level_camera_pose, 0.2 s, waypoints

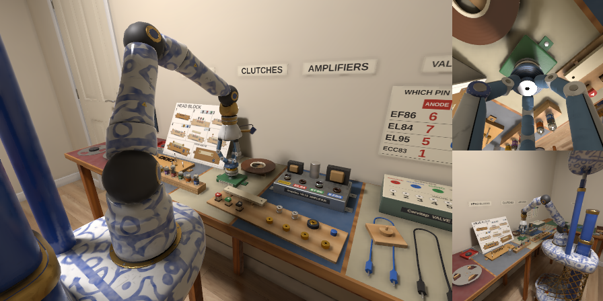R 4 345 806, 0 100 0, -45 0 -89, 24, tips 0 -20 147, 17 10 146, -17 10 146. Base. Camera 1220, -2 35 93, 100 4 0
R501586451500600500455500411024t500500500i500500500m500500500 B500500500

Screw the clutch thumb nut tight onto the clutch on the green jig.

R501586451500600500455500411028t500498500i503501500m498502500
